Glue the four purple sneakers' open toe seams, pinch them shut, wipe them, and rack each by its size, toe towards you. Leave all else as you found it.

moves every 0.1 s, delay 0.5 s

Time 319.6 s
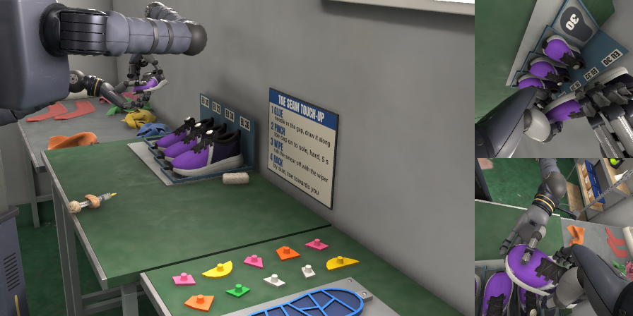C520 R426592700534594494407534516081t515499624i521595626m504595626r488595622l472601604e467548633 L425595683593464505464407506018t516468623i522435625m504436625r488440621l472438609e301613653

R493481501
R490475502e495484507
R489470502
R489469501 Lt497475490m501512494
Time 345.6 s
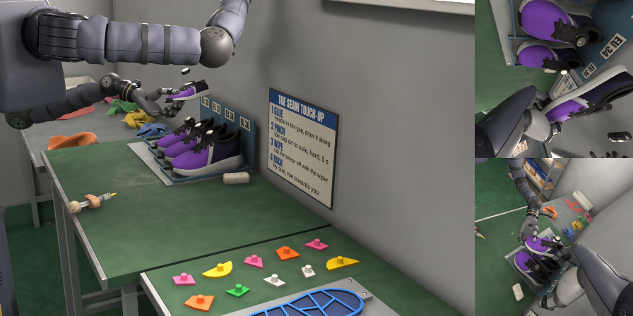C520 R486559647509599486430516570081t515499624i521594626m504595625r488595622l472597606e486545570 L455595653589464473468407519017t515469623i521436625m504438624r488442621l472438609e328612667

R472516525499493499500
R480512518499495500500
R486508512499497500500
R493504506
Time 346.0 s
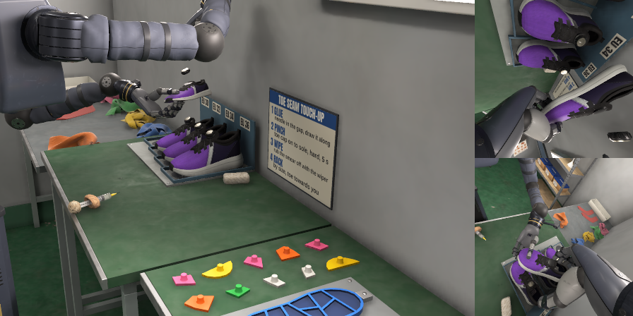C520 R469564663514597482420522555081t515499624i521594626m504595625r488595622l472597606e480544588 L455595653589464473468407519017t515469623i521436625m504438624r488442621l472438609e328613667

hold
R500500499501500500500
hold
hold
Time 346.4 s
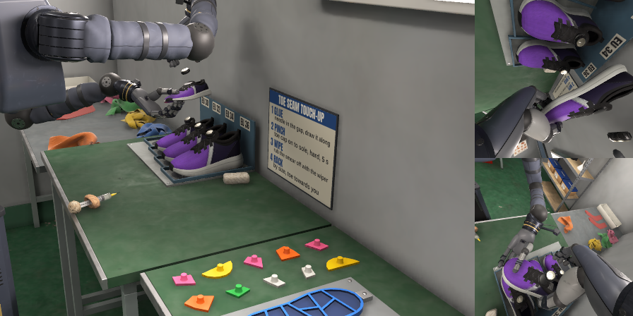C520 R459570672517597481415524548081t515499624i521594626m504595625r488595622l472597606e474546599 L455595653589464473468407519017t515469623i521436625m504438624r488442621l472438609e328613667

R501506499
R501514497500499499500
R503523495
R504529493499499499500
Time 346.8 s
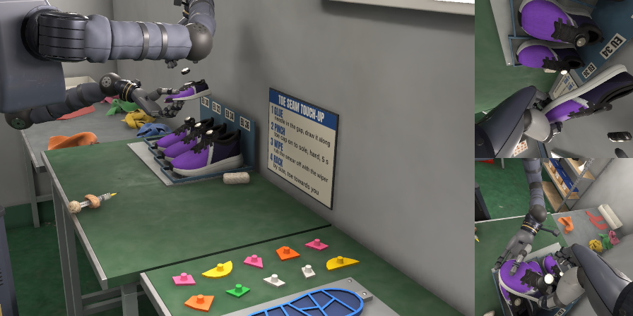C520 R457571674517597482415524547081t515499624i521594626m504595625r488595622l472597606e473546601 L455595653589464473468407519017t515469623i521436625m504438624r488442621l472438609e328613667

R505531493
R505529494
R505524495
R504519496
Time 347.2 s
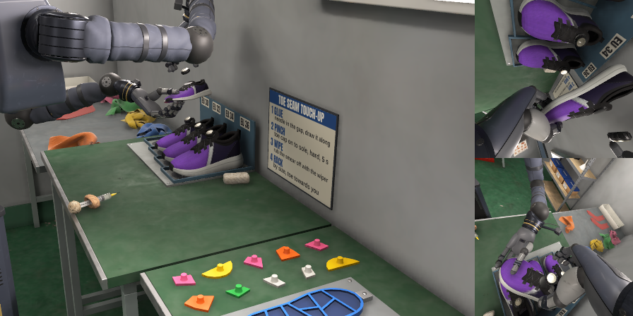C520 R457574673518597482415524546081t515499624i521594626m504595625r488595622l472597606e473548600 L455595653589464473468407519017t515469623i521436625m504438624r488442621l472438609e328613667

R502513497e502504494
R501509498
hold
hold
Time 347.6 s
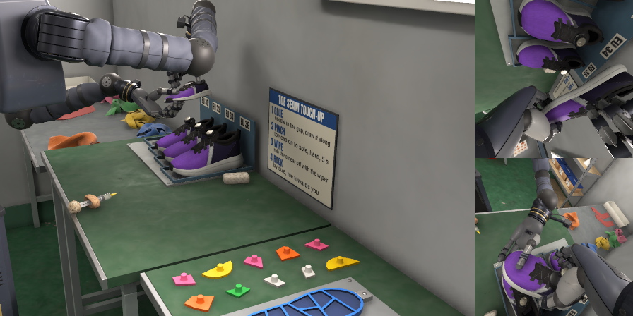C520 R460588670518596481414525545081t515499624i521594626m504595625r488595622l472597606e474555596 L455595653589464473468407519017t515469623i521436625m504438624r488442621l472438609e328613667

hold
Rt500504500i500496500m500496500r500496500l500497501
Rt500505500m500495500r500495500l500496502
Rt500505500i500496500m500495500r500495500l500497501
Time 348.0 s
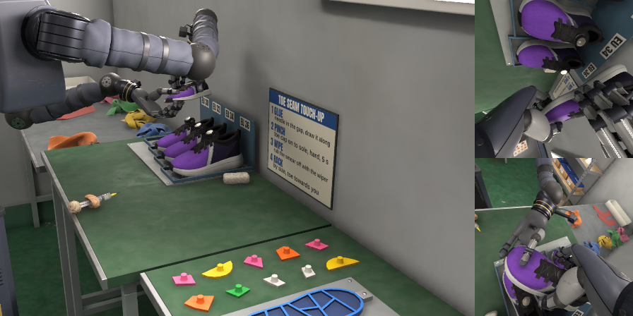C520 R461593669518596481414525545081t515499624i521594626m504595625r488595622l472597606e475557594 L455595653589464473468407519017t515469623i521436625m504438624r488442621l472438609e328612667

Rt500505500i500496500m500495500r500495500l500494502
Rt500505500i500496500m500495500r500495500l500491501
Rt500505500i500496500m500495500r500495500l500492501
Rt500505500i500496500m500495500r500495500l500495500
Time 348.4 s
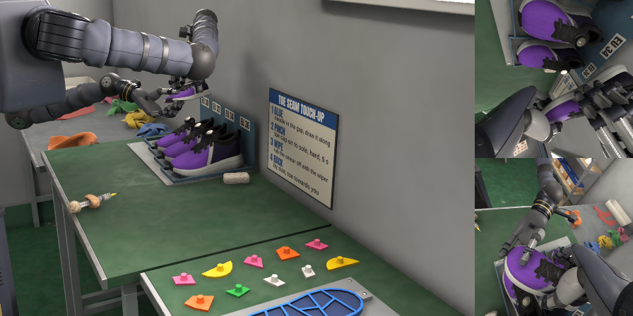C520 R461593669518596481414525545077t515501624i521592626m504593625r488593622l473595607e475557594 L455595653589464473468407519017t515469623i521436625m504438624r488442621l472438609e328613667

Rt500504500i500495500m500495500r500495500l500495500
Rt500504500i500495500m500495500r500495500l500495500
Rt500499500i500495500m500495500r500495500l500495500
Ri501500500m500495500r500495500l500495500
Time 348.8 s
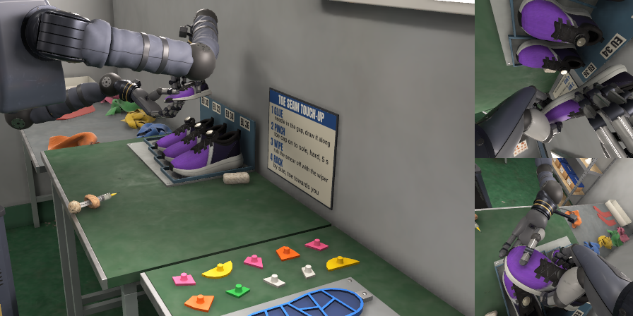C520 R461593669518596481414525545065t515507624i521587625m504586625r488587622l473586609e475557594 L455595653589464473468407519017t515469623i521436625m504438624r488442621l472438609e328613667

Ri500501500m500495500r500501500l500495500
Rt500502500i500499500m500500499r500500499l500499500
Rt500515499i500493499m500498499r500498500l500501500
Rt501528497i500486499m500495499r500497500
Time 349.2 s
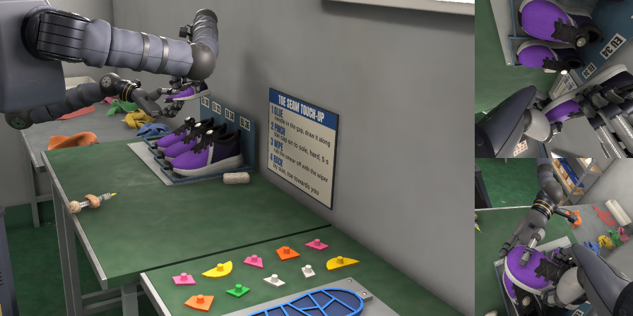C520 R461593669519596481414525545057t515509624i521583625m504581625r488581622l473580609e475557594 L455595653589464473468407519017t515469623i521436625m504438624r488442621l472438609e328613667

Rt502534494i500483498m500492499r500496500l500498500
Rm500492498r500495499
Rt502533493i499481497m501489498l500497500
Rr500495499l500496500
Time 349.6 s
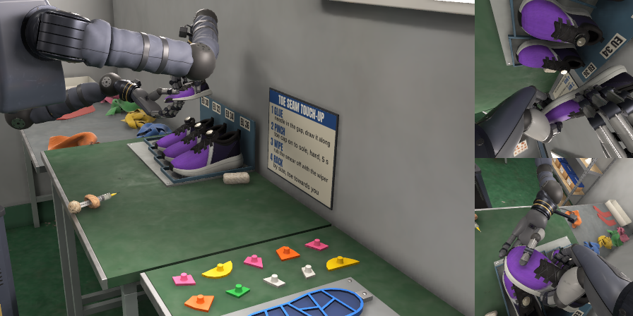C520 R461593669518596481414525545058t515507624i521582626m504578625r488580621l472576609e475557594 L455595653589464473468407519017t515469623i521436625m504438624r488442621l472438609e328613667

Rr500495500
Ri500485497l501495500
hold
Rm500493498r501495499l501495500
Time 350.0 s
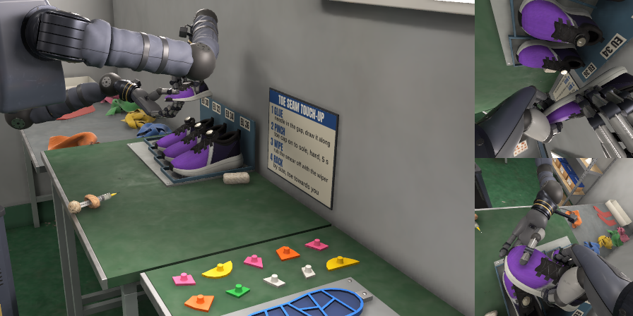C520 R461593669519596481414525545049t516514624i521579626m504577625r487578621l472577609e475557594 L455595653589464473468407519017t515469623i521436625m504438624r488442621l472438609e328612667

hold
hold
hold
hold
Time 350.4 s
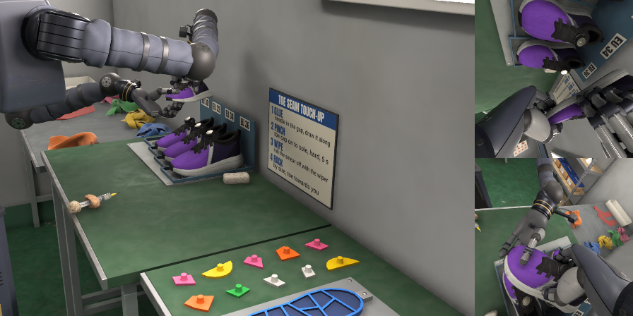C520 R461593669519596481414526545044t516516624i521575625m504574625r487575621l472576609e475557594 L455595653589464473468407519018t515470624i521436625m504438624r488442621l472438609e328612667

Rt499527493r500497500 Lt499485496i500510497m500506498r500501500
Lt501500500i500501500m500501500r500501500
Lt500501500i500499500m500499500r500498500l500498500
Rt500531492i500483497m501489498r500496499l501494500 Lt500502500i500498500m500498500r500497500l500497500
